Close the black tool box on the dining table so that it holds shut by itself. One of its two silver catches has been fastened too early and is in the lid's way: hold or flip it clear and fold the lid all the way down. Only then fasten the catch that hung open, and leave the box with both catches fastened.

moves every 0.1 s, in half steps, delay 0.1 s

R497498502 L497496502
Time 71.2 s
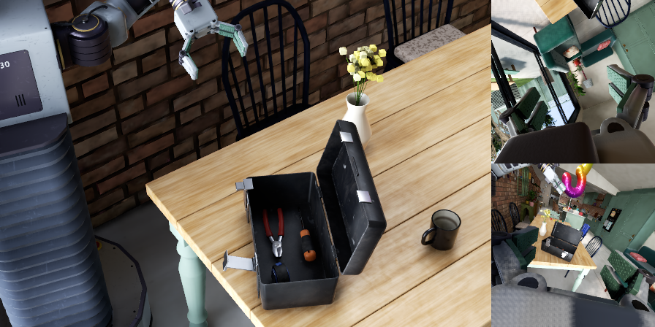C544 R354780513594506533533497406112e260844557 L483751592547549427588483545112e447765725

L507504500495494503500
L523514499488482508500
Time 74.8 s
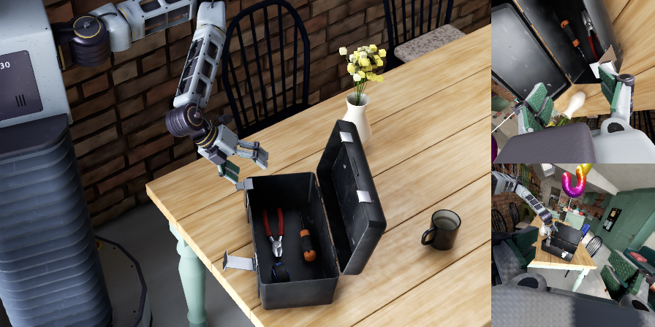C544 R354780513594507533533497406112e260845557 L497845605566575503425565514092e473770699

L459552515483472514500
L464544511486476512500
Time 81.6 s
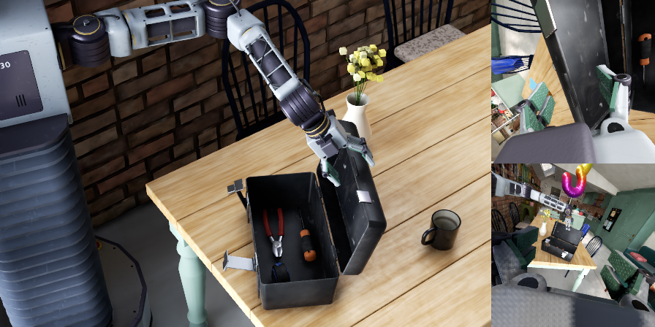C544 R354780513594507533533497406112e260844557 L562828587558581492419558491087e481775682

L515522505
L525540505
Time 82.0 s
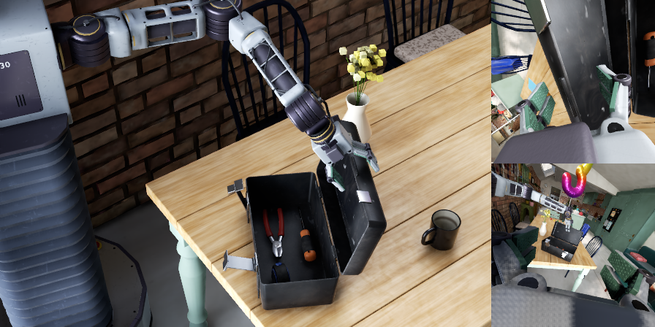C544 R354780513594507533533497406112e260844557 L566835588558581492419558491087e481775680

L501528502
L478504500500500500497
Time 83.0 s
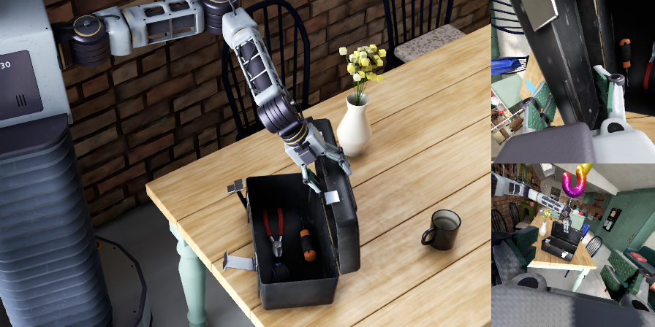C544 R354780513594507533533497406112e260844557 L547832586558581492419558492078e480774685

L405504490503498498500
L409524493504498495506
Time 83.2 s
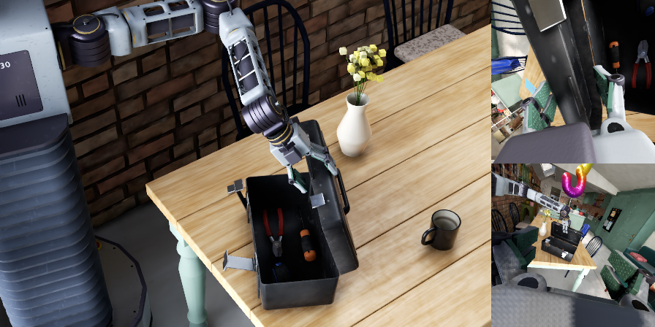C544 R354780513594507533533497406112e260844557 L537832585558581494419558492078e479774687

L416542493505498492500
L426558493505498492510
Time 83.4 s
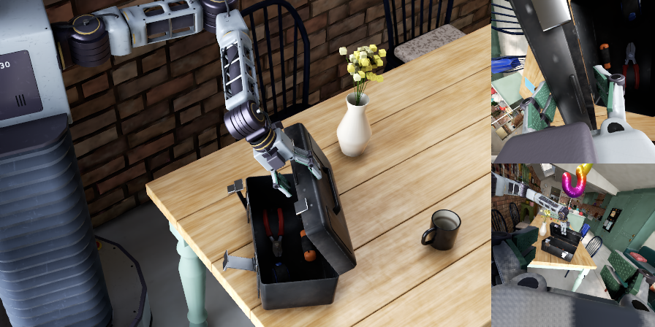C544 R354780513594507533533497406112e260844557 L528835584561579495420560492083e479774687

L435568495503498491500
L445570496502498492503
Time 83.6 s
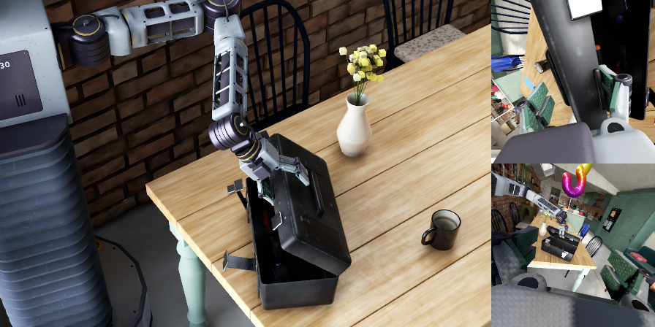C544 R354780513594507533533497406112e260844557 L521842583563578496422563492089e480775685

L454566499502498492500
L461560499503498493500
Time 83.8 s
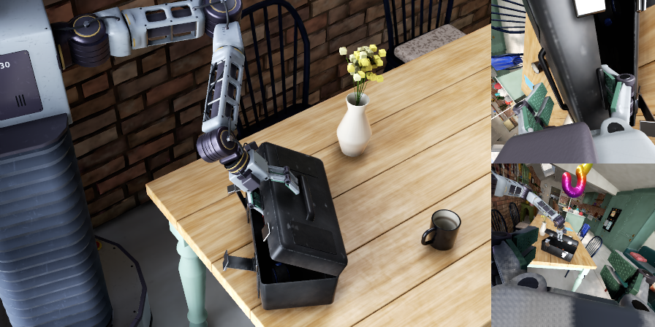C544 R354780513594507533533497406112e260844557 L516850583566575498425565492092e481776682

L466554499501500494500
L470546498501500494500
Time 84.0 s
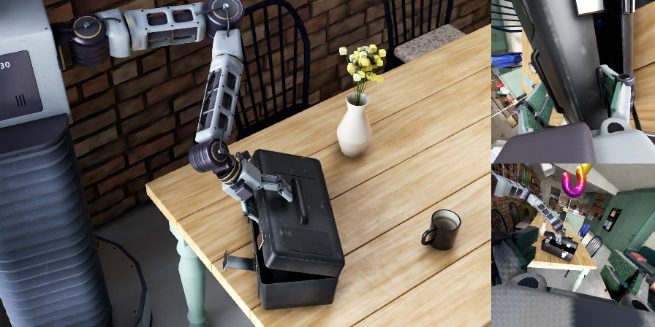C544 R354780513594507533533497406112e260844557 L512857582568574499427567492092e482778679

L473536499499500496500
L476526499501500497500
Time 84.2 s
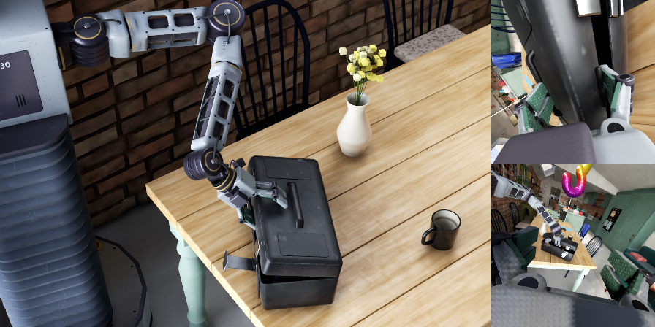C544 R354780513594507533533497406112e260844557 L509862582569572499428569492092e482779676

L478518500501500497500
L480512499
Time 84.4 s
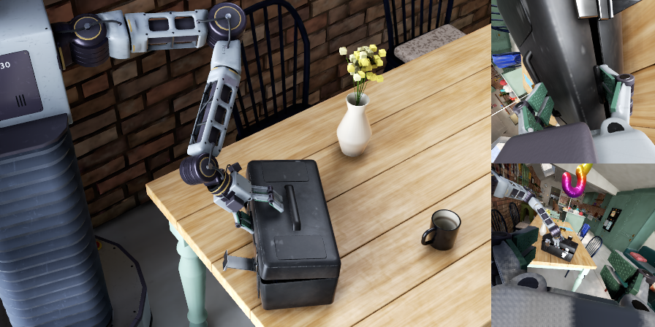C544 R354780513594507533533497406112e260844557 L507865582570571499429570492092e483781674

L481508500499500498500
L486504500
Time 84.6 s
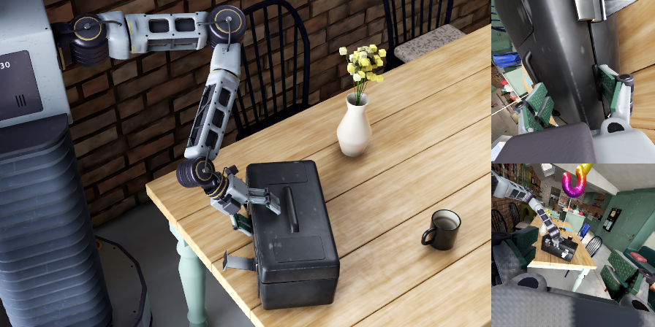C544 R354780513594507533533497406112e260844557 L506866582571571499429570492092e483782672

L491500501
hold
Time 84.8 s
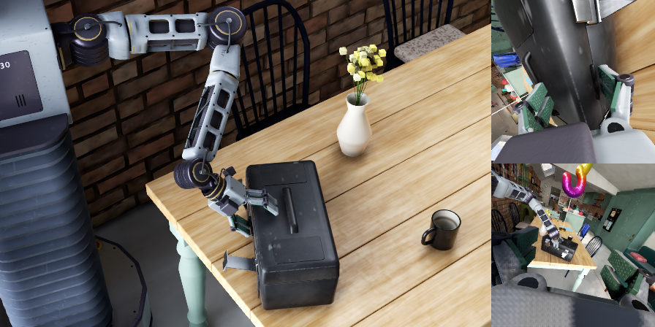C544 R354780513594507533533497406112e260844557 L504867582571570499430571492092e483782671

hold
L498496501
L486496497500502500500
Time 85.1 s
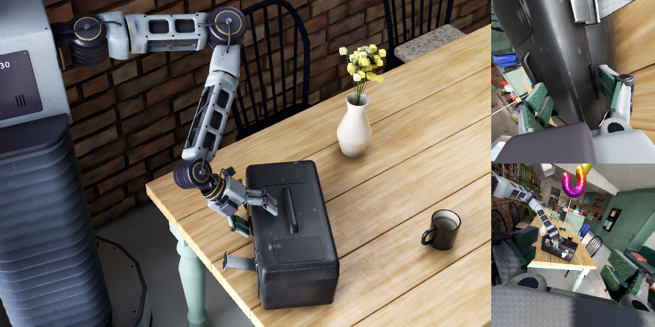C544 R354780513594507533533497406112e260844557 L504867582571571499430571492092e483782671

L463494488
L437496477499502498494
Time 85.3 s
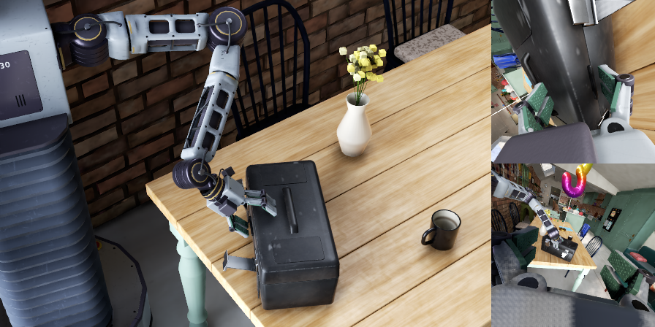C544 R354780513594507533533497406112e260844557 L503867581571571498429570493092e483782671

L416498466497502499500e506520443
L419516453497504499484e506524425
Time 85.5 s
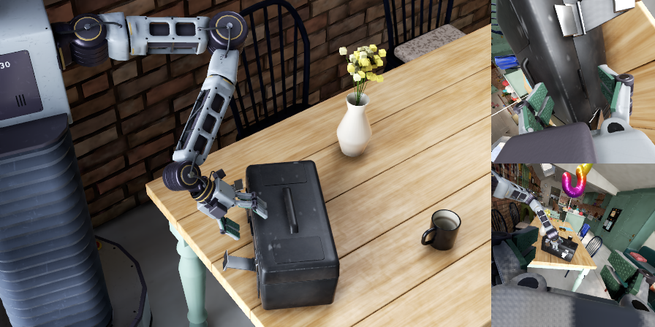C544 R354780513594507533533497406112e260844557 L495867578571570498430571493087e484784668

L442540437497504499500
L471552423497504499494
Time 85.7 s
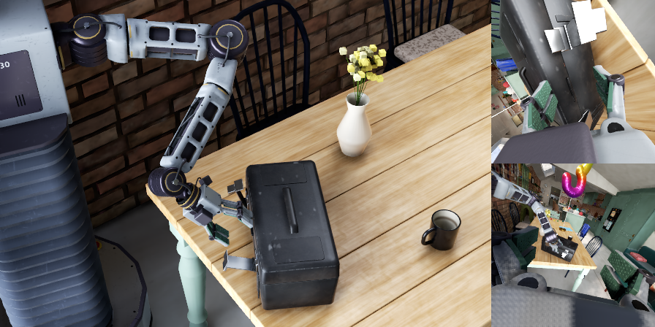C544 R353780513594507533533497406112e260844557 L487870573571570496430571493075e484786661

L495542415
L507522419496502501500
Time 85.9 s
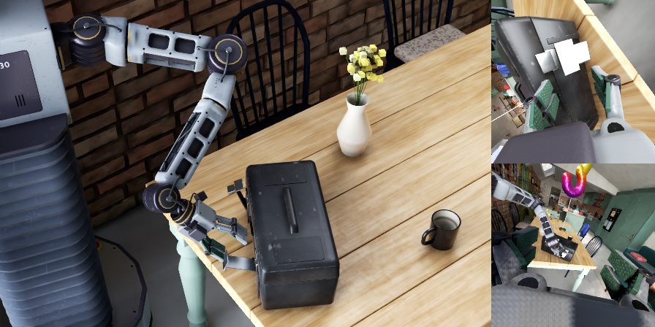C544 R354780513594507533533497406112e260844557 L486876564571570495430571493072e484790652

L507506438496502501500
L505498463
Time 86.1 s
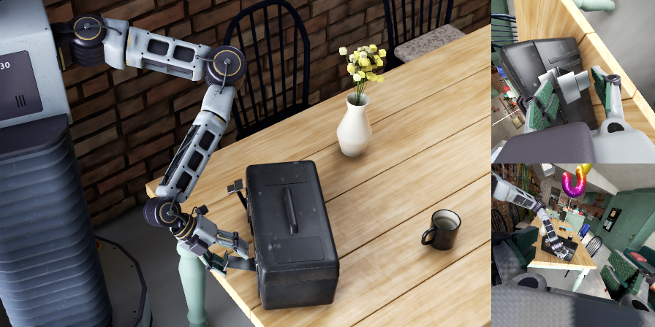C544 R354780513594507533533497406112e260844557 L487878556571570494430571492072e483793644

L503496486
L499496498
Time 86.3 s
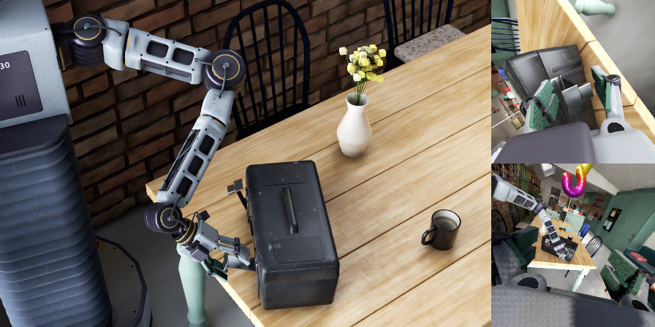C544 R354780513594507533533497406112e260844557 L487878552571570493430571493072e483794641

hold
hold
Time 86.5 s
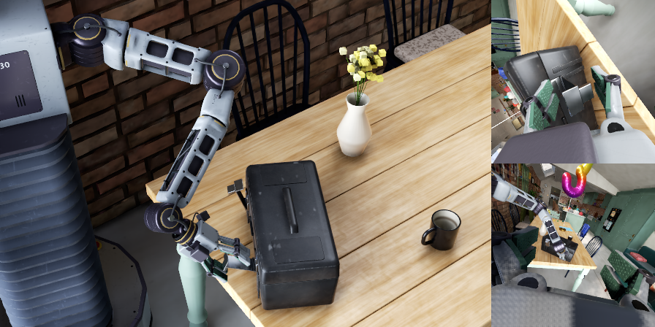C544 R353780513594507533533497406112e260844557 L487878552571570493430571493072e482794641

L508488505500502500500
L516480506499502498509
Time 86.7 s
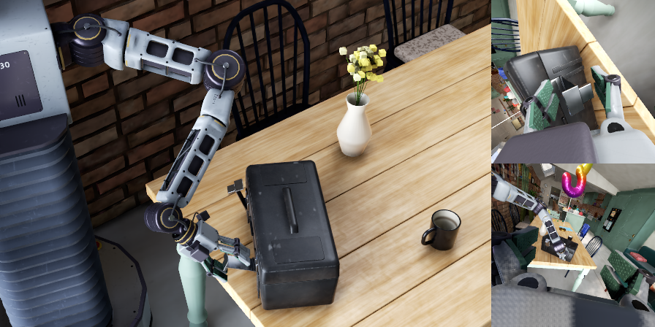C544 R354780513594507533533497406112e260844557 L487878552571570493430571493072e482794641

L518470505
L512464504500500500515
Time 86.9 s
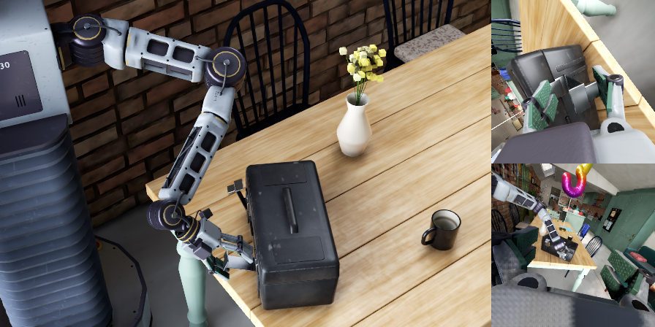C544 R354780513594507533533497406112e260844557 L489876553571570492430571493081e483793643

L514460503
L514460503500500500510
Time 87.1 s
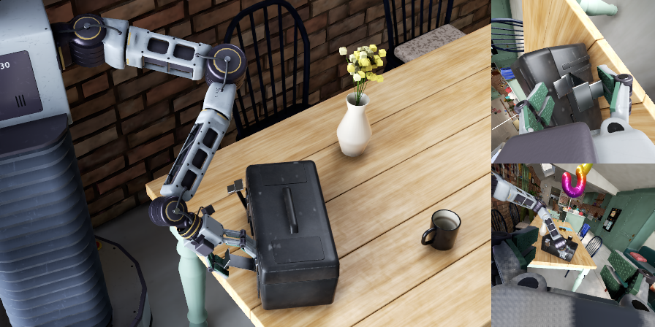C544 R354780513594507533533497406112e260844557 L491873553571570492430571493092e483792644

L517458503
L517466503498500501512
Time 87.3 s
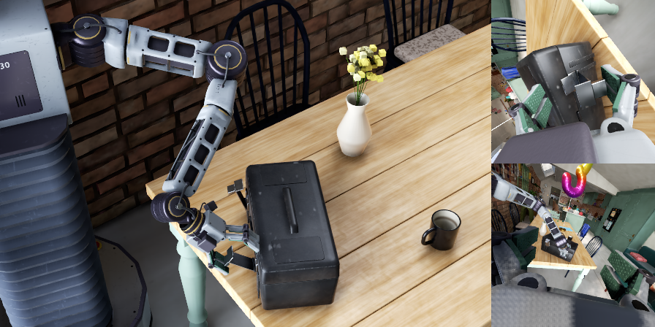C544 R354780513594507533533497406112e260844557 L493869553571570492430571493100e484791646

L528496506498500508500e503486512
L535528506497500514500
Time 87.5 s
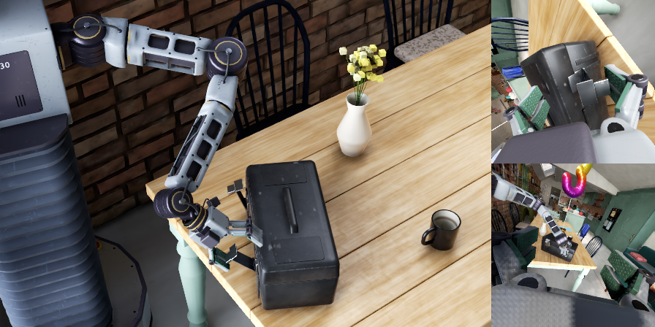C544 R354780513594507533533497406112e260844557 L495867553571570492429570493111e484790647

L526538507498500511500
L510532508499500506485
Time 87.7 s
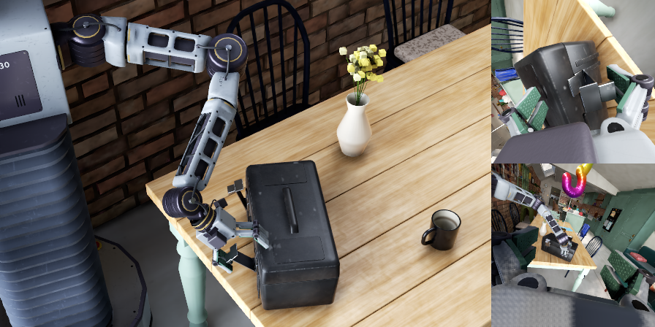C544 R353780513594507533533497406112e260845557 L498870554567574491425566492111e484788649

L496506505499500510500
L496492505499500520467
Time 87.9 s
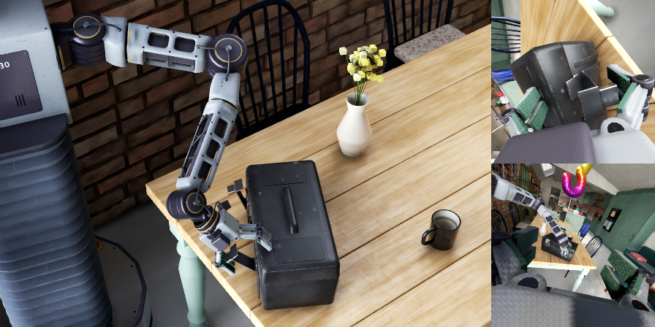C544 R353780513594507533533497406112e260844557 L499872554566574491425566492112e484789649

L499488506498500525500
L502492506498500525490
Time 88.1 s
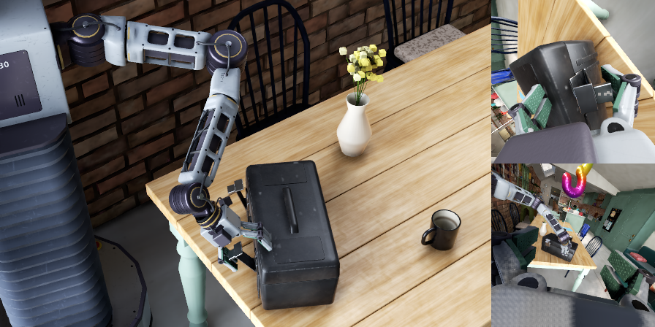C544 R353780513594506533533497406112e260844557 L499869554563577491422562492099e485787651

L503504505498500518490
L512500507498498508465
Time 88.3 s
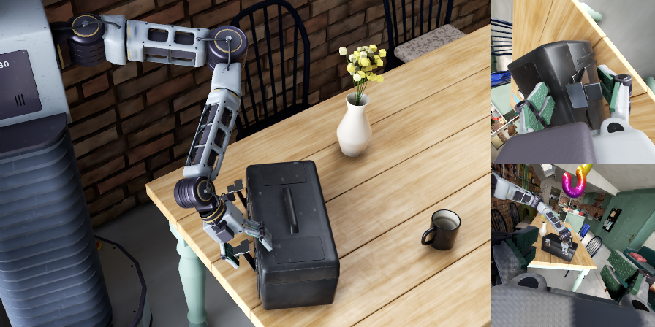C544 R353780513594506533533497406112e260844557 L499867554557582490418557493089e485786653

L509498506499500513500
L504504507498500518500
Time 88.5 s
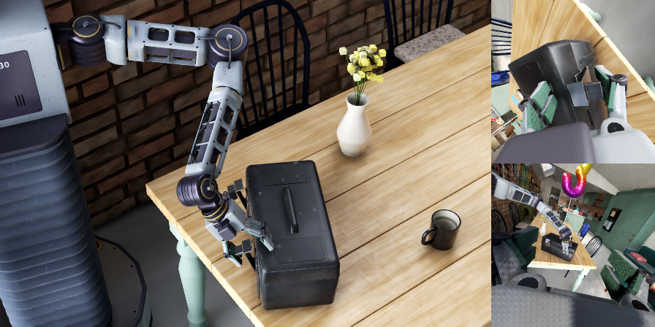C544 R353780513594506533533497406112e260844557 L500866554556583490417555492082e485785654

L501500502500500500500
hold
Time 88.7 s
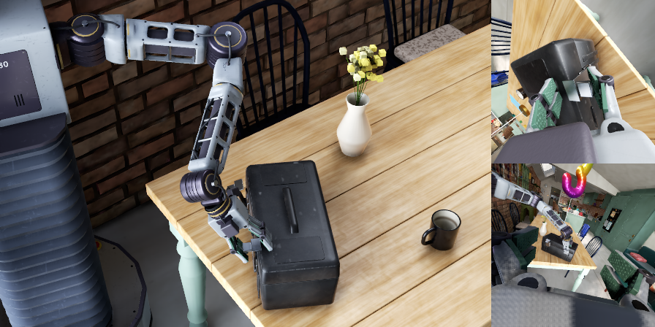C544 R353780513594506533533497406112e260844557 L501863555554584491416553492059e485785656

hold
L498508501
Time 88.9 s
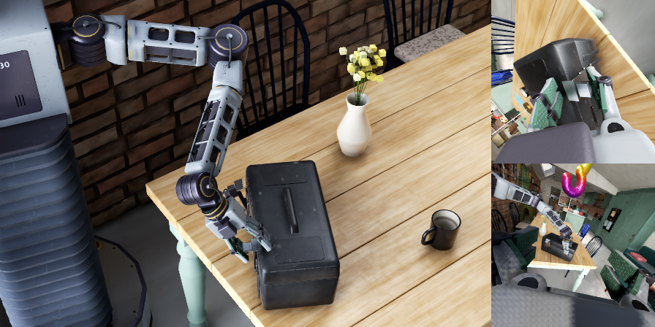C544 R354780513594507533533497406112e260844557 L501863555557582492418557493056e485785654

hold
L498508501496500505514
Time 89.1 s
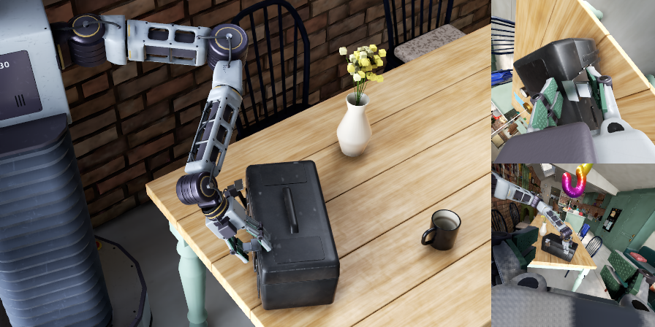C544 R353780513594506533533497406112e260844557 L501863555557582492418557493056e485785655

L498510501498498497500
L497512502499498484530
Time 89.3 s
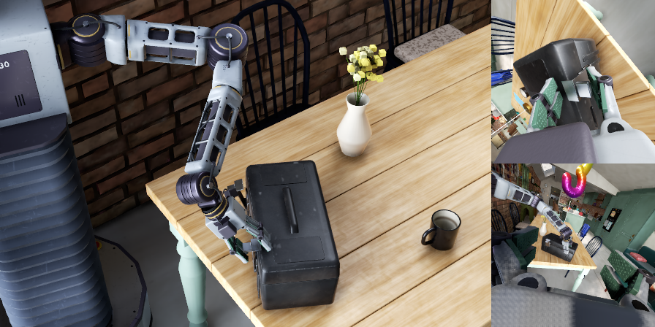C544 R353780513594507533533497406112e260844557 L500864555557582491418557492062e485785655

L504510502502496492500
L514506503505494516522
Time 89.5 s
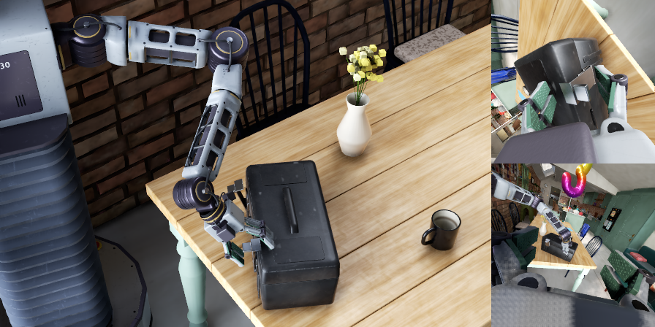C544 R354780513594507533533497406112e260844557 L500866555562578492422562492087e485786653

L525504502509492532500
L528504503510492537518
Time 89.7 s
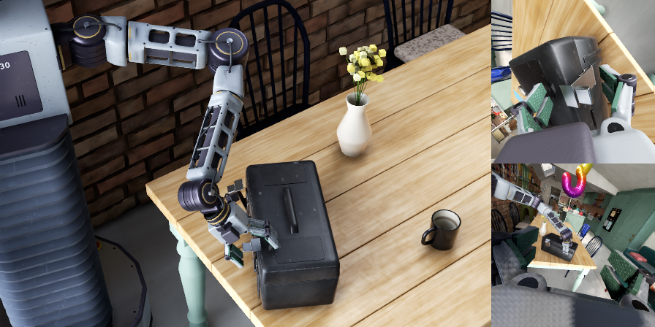C544 R354780513594507533533497406112e260844557 L502866555558581495419558491095e485786652

L525506502508494531500
L524506504505496523500
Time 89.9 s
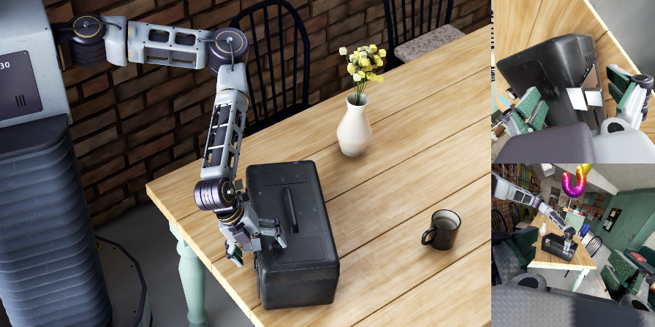C544 R354780513594507533533497406112e260844557 L506867555545590501411544491112e485786652

L519508504503496512500
L515506505
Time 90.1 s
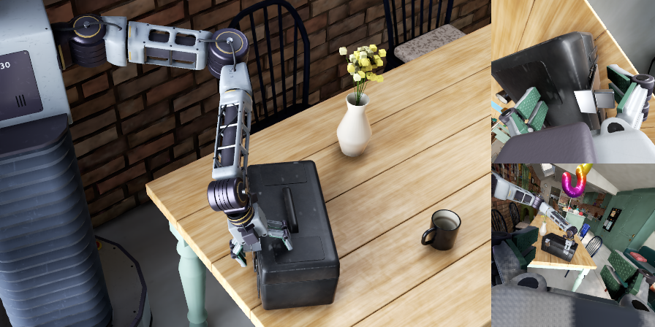C544 R354780513594507533533497406112e260844557 L509868555538592503408538490112e485786651

L508512505
L503520505499502503500
